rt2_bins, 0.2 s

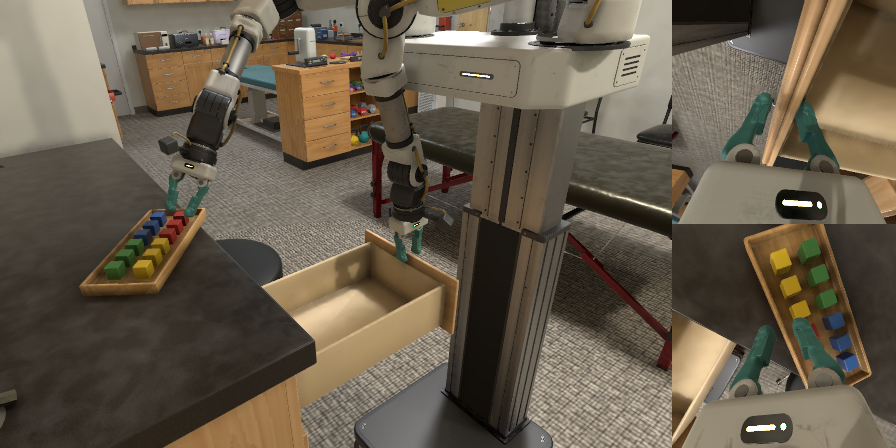R 542 -261 1043, 55 18 -82, 66 -69 29, 20. L 133 -67 879, -7 0 -100, 100 0 -7, 26. Camera 724 516 1370, -50 -73 -45, -81 58 -4

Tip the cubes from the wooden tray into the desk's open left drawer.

0 129 127 117 119 134 128 184 128 128 128 128 128 128 83
